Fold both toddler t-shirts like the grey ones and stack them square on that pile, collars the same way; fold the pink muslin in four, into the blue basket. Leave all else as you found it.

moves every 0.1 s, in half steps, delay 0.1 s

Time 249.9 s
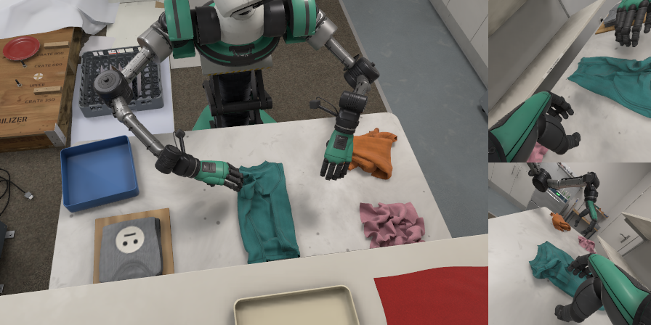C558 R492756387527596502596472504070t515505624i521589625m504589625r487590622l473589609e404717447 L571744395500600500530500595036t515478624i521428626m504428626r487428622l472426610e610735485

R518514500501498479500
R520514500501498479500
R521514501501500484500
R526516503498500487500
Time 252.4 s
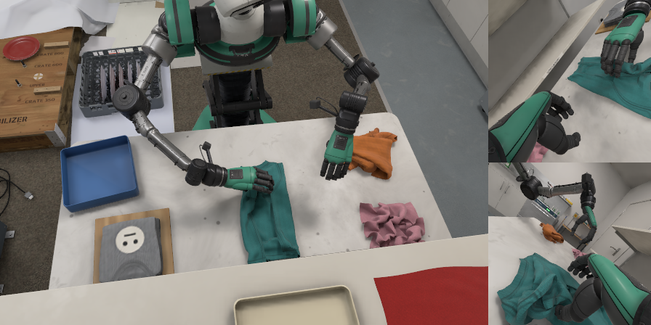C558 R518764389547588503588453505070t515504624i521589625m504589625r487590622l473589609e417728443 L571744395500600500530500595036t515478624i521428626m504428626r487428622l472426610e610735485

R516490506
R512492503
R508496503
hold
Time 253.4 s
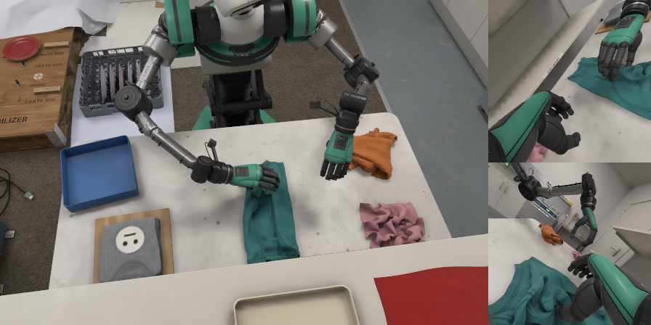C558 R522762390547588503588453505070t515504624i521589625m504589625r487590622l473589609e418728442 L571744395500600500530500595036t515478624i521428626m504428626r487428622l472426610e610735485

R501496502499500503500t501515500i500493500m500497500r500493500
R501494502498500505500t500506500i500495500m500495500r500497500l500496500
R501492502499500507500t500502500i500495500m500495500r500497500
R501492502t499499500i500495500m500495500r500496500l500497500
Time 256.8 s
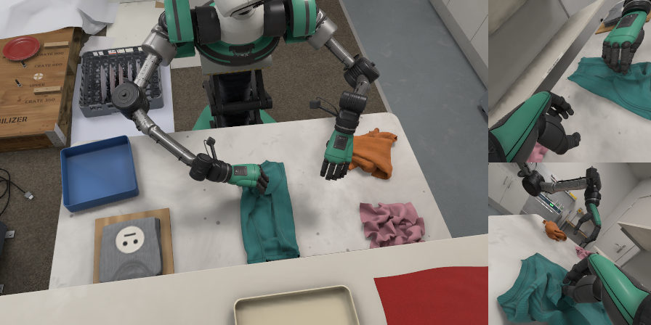C558 R519763390541591502591459505000t515541625i521555626m504553626r487550622l472555609e417724442 L571744395500600500530500595036t515478624i521428626m504428626r487428622l472426610e610735485

Rt500507499i500493499m500494499l500495500
Ri500496499m500498499l500496500
Rt501520493i499491496m500495497
Rt503533487i498484493m501492495
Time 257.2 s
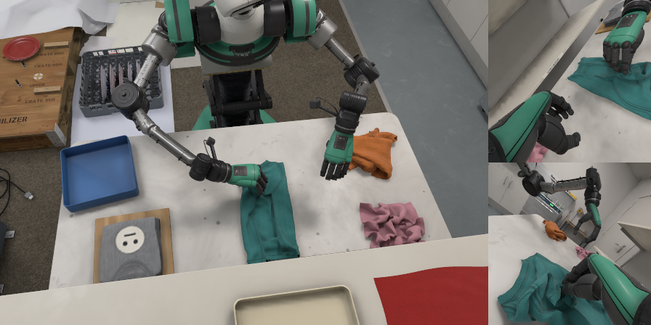C558 R519763390541591502591459505000t515540626i522553626m504551627r487547621l472550609e417724442 L571744395500600500530500595036t515478624i521428626m504428626r487428622l472426610e610735485

Rt505540481i498479491m501489494
Rt505538481
hold
hold
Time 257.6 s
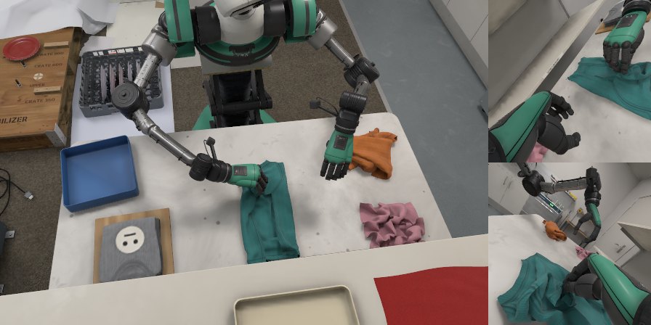C558 R519763390541591502591459505000t514545625i520554627m503552627r488547621l472549609e417724442 L571744395500600500530500595036t515478624i521428626m504428626r487428622l472426610e610735485

R500498500499500503500
R500496500500500504500
R501494502501500506500
R501492502500500509500
R499490503498500510500
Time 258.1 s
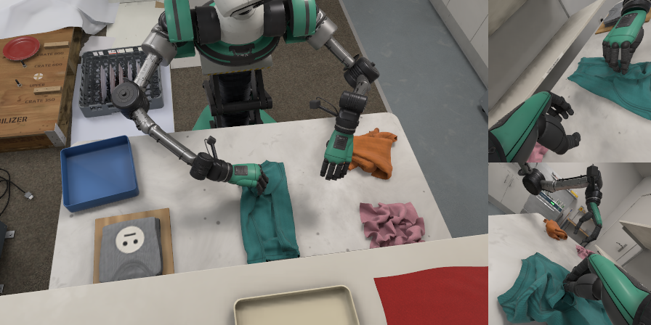C558 R518763390538593502592462505000t514546625i520555627m503552627r488547621l472549609e417723441 L571744395500600500530500595036t515478624i521428626m504428626r487428622l472426610e610735485

R498488501499500512500
R496486502499500512500i499478490
R496482502499500512500
R495484503500500513500
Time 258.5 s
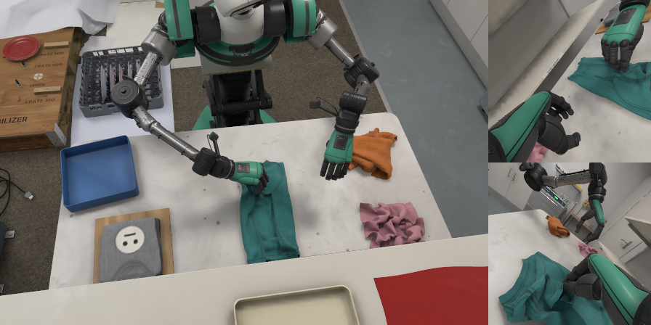C558 R518760390530595501595470505000t514546625i521555627m503552627r488547621l472549609e418719440 L571744395500600500530500595036t515478624i521428626m504428626r487428622l472426610e610735485

R496482502502500513500t504533483
R495480503499500512500
R495480503499500512500
R493480503500500513500
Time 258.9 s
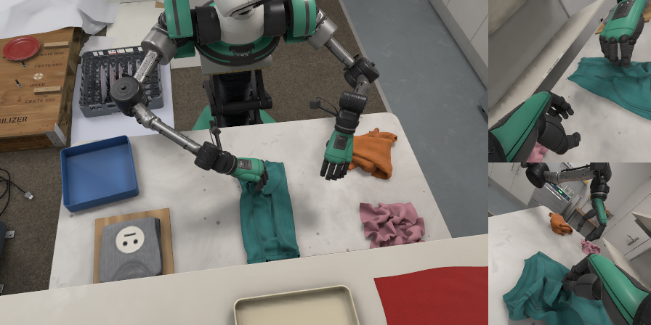C558 R516757391521598501598479505000t516547624i524554627m503552627r488547621l472549609e418715439 L571744395500600500530500595036t515478624i521428626m504428626r487428622l472426610e610735485

R493478503499500512500
R488476503499500512500
R483474501499500512500e499472498
R481472502502500513500e497470499
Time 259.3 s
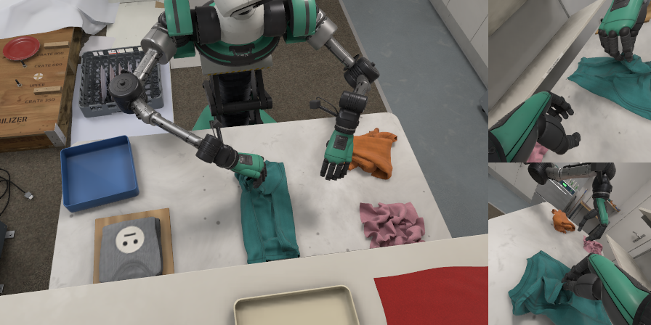C558 R514752391512599500599488505000t516548624i524554627m503552627r488547621l472549609e419711438 L571744395500600500530500595036t515478624i521428626m504428626r487428622l472426610e610735485

R479470503502500513500
R479472501501500511500
R480472500500500509500
R486478502499500507500
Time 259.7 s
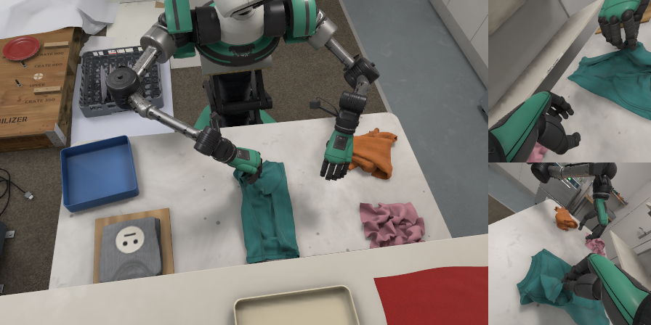C558 R509746391504600500600496505000t516548624i524554627m503552627r488547621l472549609e418705438 L571744395500600500530500595036t515478624i521428626m504428626r487428622l472426610e610735485

R492486502
R496494500499500503500
hold
hold
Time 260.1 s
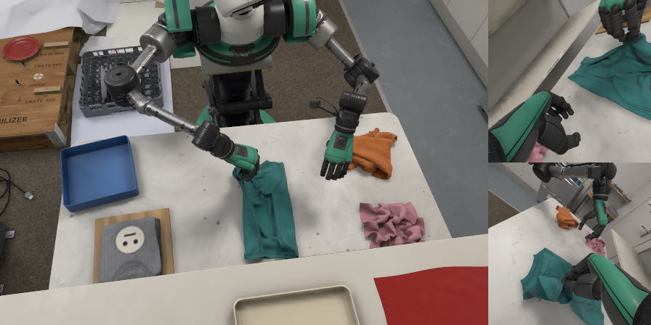C558 R507743391500600500600500505000t516548624i524554627m503552627r488547621l472549609e418703438 L571744395500600500530500595036t515478624i521428626m504428626r487428622l472426610e610735485

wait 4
R498498496
R495498489
R490500483
R487500477
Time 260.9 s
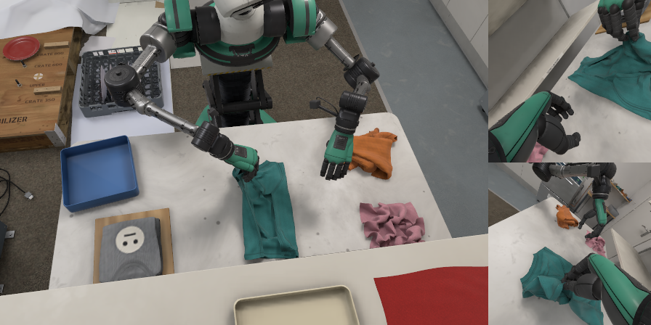C558 R506743390500600500600500505000t516548624i524554627m503552627r488547621l472549609e418703438 L571744395500600500530500595036t515478624i521428626m504428626r487428622l472426610e610735485

R487498473
R488498475
R491498480
R494498487
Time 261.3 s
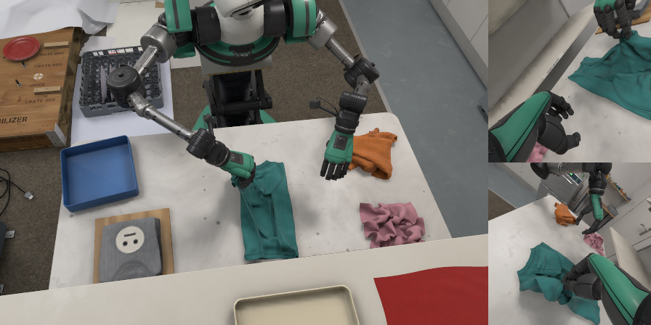C558 R504743385500600500600500506000t516548624i524554627m503552627r488547621l472549609e420704437 L571744395500600500530500595036t515478624i521428626m504428626r487428622l472426610e610735485

R497500495500500500500
hold
hold
hold
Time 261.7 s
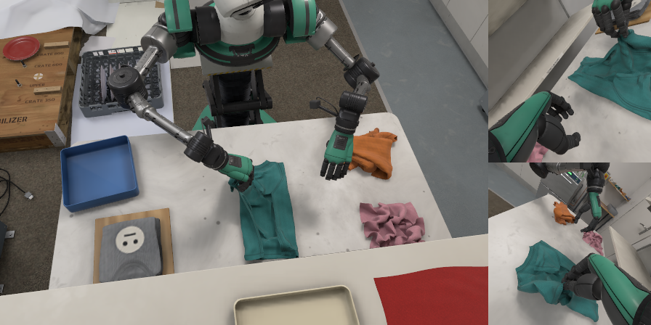C558 R503743383500600500600500505000t516548624i524554627m503552627r488547621l472549609e421704437 L571744395500600500530500595036t515478624i521428626m504428626r487428622l472426610e610735485

hold
hold
R500502500501500502500
R500508500500500504500
R501514502500500509500
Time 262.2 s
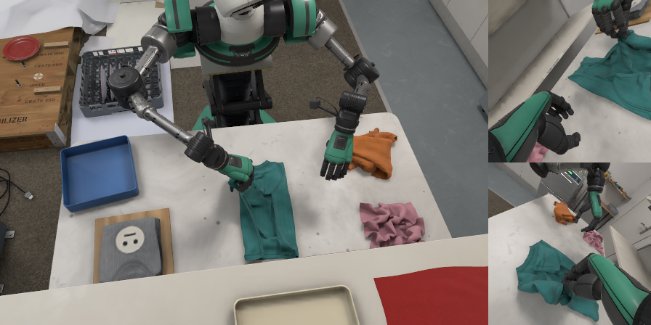C558 R503744383499600500600501505000t516548624i524554627m503552627r488547621l472549609e421704437 L571744395500600500530500595036t515478624i521428626m504428626r487428622l472426610e610735485

R503516501499500512500
R504516500500500513500
R507516501499500516500e523486492
R516514501499500516500
